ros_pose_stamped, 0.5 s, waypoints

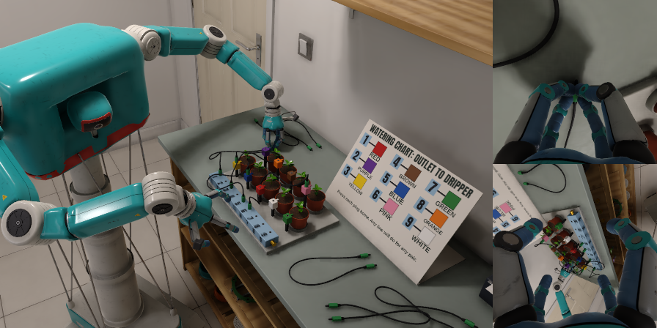R 565 -38 247, 13 63 -76, -99 6 -12, 100, tips 0 -57 124, 57 0 123, 0 57 123, -57 0 123. L 324 599 19, 15 -16 -98, 99 4 15, 7, tips 0 8 122, 8 0 121, 0 -12 124, -14 0 124. Base. Camera 1094 -653 1003, -47 66 -59, 81 58 0
right_pose: {position: {x: 0.5647, y: -0.0385, z: 0.2472}, orientation: {x: -0.658, y: 0.670, z: 0.192, w: 0.287}}
right_gripper: {position: 0.1001}
right_thumb: {thumb_x: 0.0000, thumb_y: -0.0570, thumb_z: 0.1235}
right_index: {index_x: 0.0566, index_y: 0.0000, index_z: 0.1234}
right_middle: {middle_x: 0.0000, middle_y: 0.0565, middle_z: 0.1234}
right_ring: {ring_x: -0.0565, ring_y: 0.0000, ring_z: 0.1234}
left_pose: {position: {x: 0.3238, y: 0.5994, z: 0.0194}, orientation: {x: 0.691, y: 0.714, z: -0.002, w: 0.110}}
left_gripper: {position: 0.0069}
left_thumb: {thumb_x: 0.0000, thumb_y: 0.0080, thumb_z: 0.1216}
left_index: {index_x: 0.0075, index_y: 0.0000, index_z: 0.1214}
left_middle: {middle_x: 0.0000, middle_y: -0.0123, middle_z: 0.1235}
left_ring: {ring_x: -0.0141, ring_y: 0.0000, ring_z: 0.1239}
base: {forward: 0.0000, left: 0.0000, turn_left: 0.000}

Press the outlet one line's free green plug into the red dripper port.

right_pose: {position: {x: 0.5645, y: -0.0388, z: 0.2474}, orientation: {x: -0.658, y: 0.670, z: 0.192, w: 0.287}}
right_gripper: {position: 0.1007}
right_thumb: {thumb_x: 0.0000, thumb_y: -0.0571, thumb_z: 0.1235}
right_index: {index_x: 0.0569, index_y: 0.0000, index_z: 0.1234}
right_middle: {middle_x: 0.0000, middle_y: 0.0569, middle_z: 0.1234}
right_ring: {ring_x: -0.0569, ring_y: 0.0000, ring_z: 0.1234}
left_pose: {position: {x: 0.3216, y: 0.6010, z: 0.0245}, orientation: {x: 0.691, y: 0.715, z: -0.004, w: 0.107}}
left_gripper: {position: 0.0303}
left_thumb: {thumb_x: 0.0000, thumb_y: 0.0216, thumb_z: 0.1234}
left_index: {index_x: 0.0217, index_y: 0.0000, index_z: 0.1234}
left_middle: {middle_x: 0.0000, middle_y: -0.0216, middle_z: 0.1226}
left_ring: {ring_x: -0.0233, ring_y: 0.0000, ring_z: 0.1232}
base: {forward: 0.0001, left: 0.0000, turn_left: 0.000}
